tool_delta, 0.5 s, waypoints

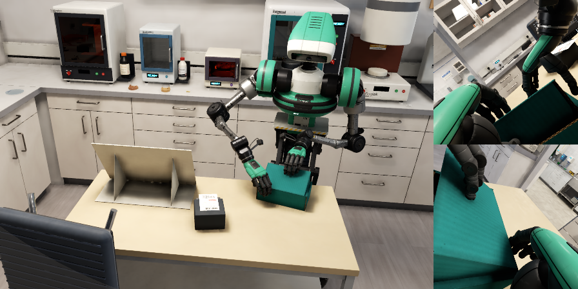R 226 922 1425, 17 99 -2, 56 -12 -82, 80, tips 15 -1 124, 21 94 125, 4 94 125, -13 95 122, -28 95 107. L 348 869 1477, -24 83 -50, 36 55 75, 40, tips 15 -21 124, 21 -76 125, 4 -76 125, -12 -74 121, -28 -74 109. Base. Camera 1818, 1 45 89, 100 -3 0

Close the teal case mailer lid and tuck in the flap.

R499501500500500500499t500500500i501500501m500500500r500500500 L500507499489500500501t500501500i500499500m500499500r500499500l500499500 B500500500
